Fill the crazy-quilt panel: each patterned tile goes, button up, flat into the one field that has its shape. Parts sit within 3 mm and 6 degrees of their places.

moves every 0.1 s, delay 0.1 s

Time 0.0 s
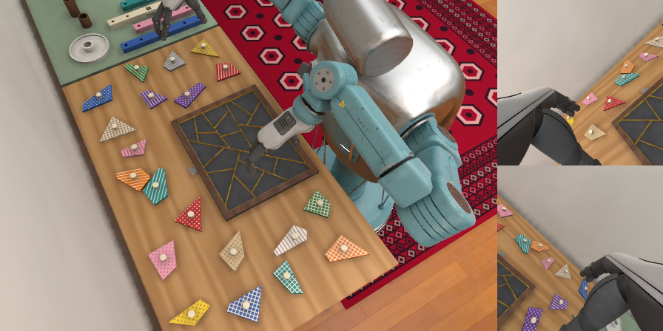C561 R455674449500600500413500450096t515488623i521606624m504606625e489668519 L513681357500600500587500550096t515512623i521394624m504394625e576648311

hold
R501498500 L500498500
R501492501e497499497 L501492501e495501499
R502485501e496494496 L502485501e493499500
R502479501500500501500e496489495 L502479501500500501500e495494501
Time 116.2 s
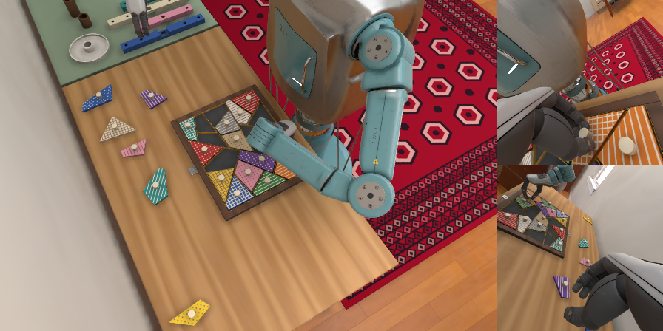C561 R418702480500600500509500400025t515527624i521567625m504566625e458659558 L523740397500600500454500411012t515469625i521440626m504444626e565687336

L499493498500499500500t500505500i500493499
L496486492500493500500t500503500i500496500
L492480483500486500500
L485478468500475500500e524475487
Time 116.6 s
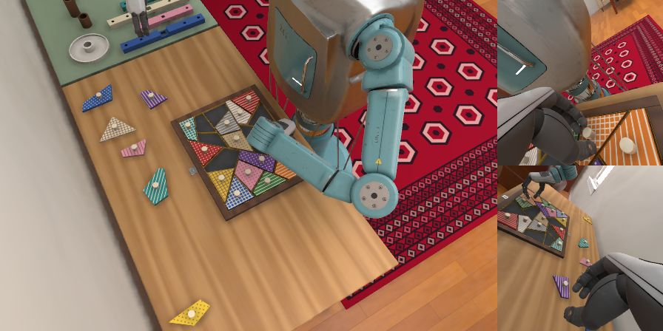C561 R418702480500600500509500400025t515527624i521567625m504566625e458659558 L522736395500600500460500408026t515474625i521433626m504434626e566686335

L479480456500465500500e532471487
L476484448500458500500
L475488446500457500500
L474491446500456500500
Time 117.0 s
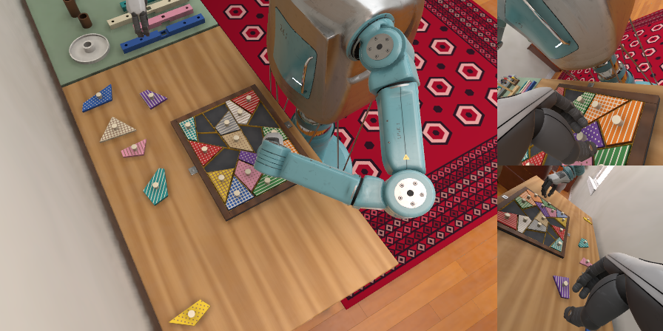C561 R418702480500600500509500400025t515527624i521567625m504566625e458659558 L513727374500600500518500402026t515474625i521433626m504433626e581673330

L474493446500456500500
L474496445499456500500
L474499445499456501500
L475501446499456501500
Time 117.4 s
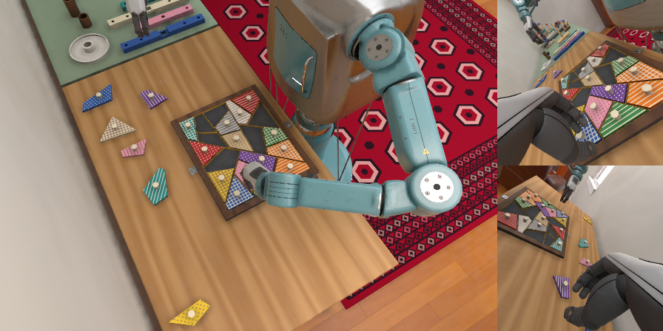C561 R418702480500600500509500400025t515527624i521567625m504566625e458659558 L502725351500600500573500432026t515474625i521433626m504433626e588668330

L475501446499457500500
L474500446499457500500
L473500447499456500500
L473501447499456501500e484504498
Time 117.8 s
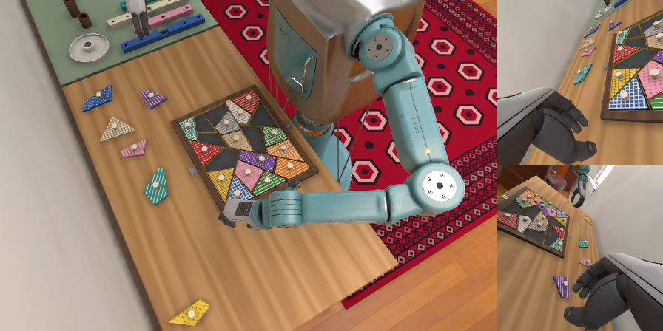C561 R418702480500600500509500400025t515527624i521567625m504566625e458659558 L493725330501600500598499480026t515474625i521433626m504433626e587668329

L474501446499456501500
L473500446499456500500
L473500446499456500500
L473500447499456500500
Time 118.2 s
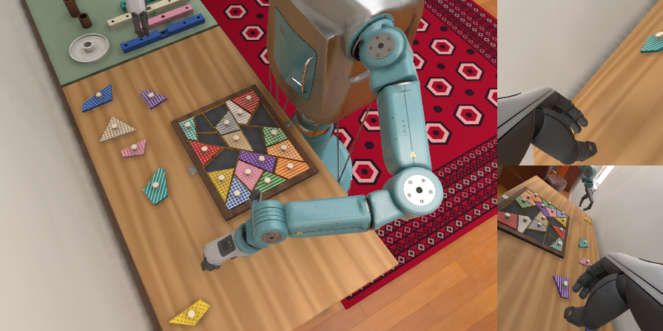C561 R418702480500600500509500400025t515527624i521567625m504566625e458659558 L482725305500600501587499549026t515474625i521433626m504433626e574672329

L473501447499456500500
L474501450498459500500
L477500457498464499500
L484500471499475499500
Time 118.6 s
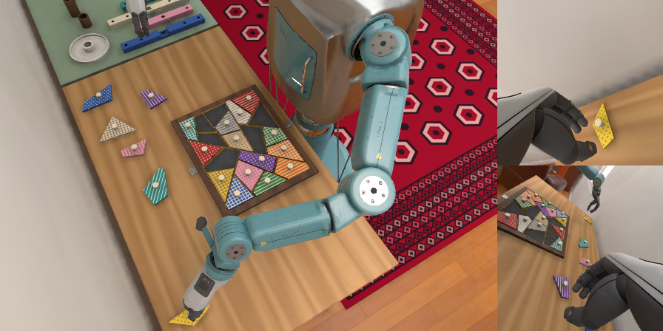C561 R418702480500600500509500400025t515527624i521567625m504566625e458659558 L473725286499600501551499586026t515474625i521433626m504433626e558675331

L491500485499486499500
L497500494498494499500
L498500499
L499500501499500500500
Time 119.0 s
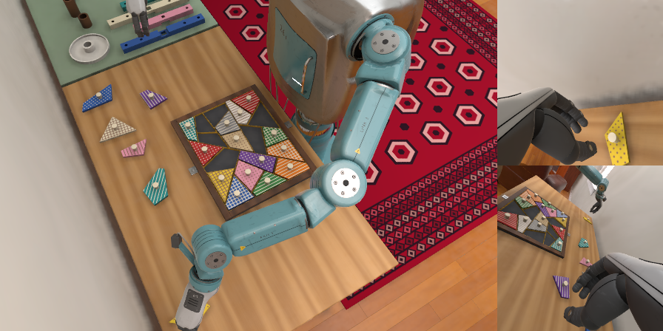C561 R418702480500600500509500400025t515527624i521567625m504566625e458659558 L470725279500600500533500594026t515474625i521433626m504433626e544674335

L499500501
hold
L496508502
L491522504
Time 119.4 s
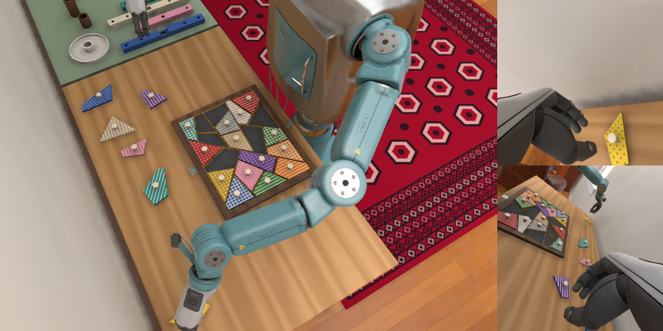C561 R418702480500600500509500400025t515527624i521567625m504566625e458659558 L470725279500600500533500594026t515474625i521433626m504433626e544674335

L489533505
L490535504
L494528503t500494500i500507500m500506500
L498518502
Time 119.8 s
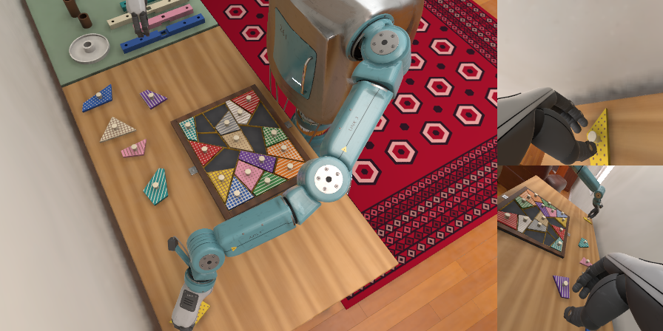C561 R418702480500600500509500400025t515527624i521567625m504566625e458659558 L466738281500600500534500594026t515474625i521433626m504433626e538678340

L500510500t500494500i500507500m500506500
Lt500494500i500508500m500506500
Lt500495500i500507500m500506500
Lt500500499i500506499m500506499
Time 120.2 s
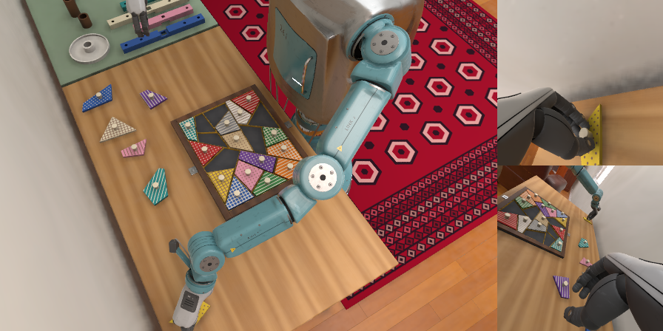C561 R418702480500600500509500400025t515527624i521567625m504566625e458659558 L465742281500600500534500594011t515467625i521441627m504441626e535679342

Lt500500499i500502498m500506499
Lt500496499i500505499m500501500
Lt501491498i500506498m500500499
L500499500
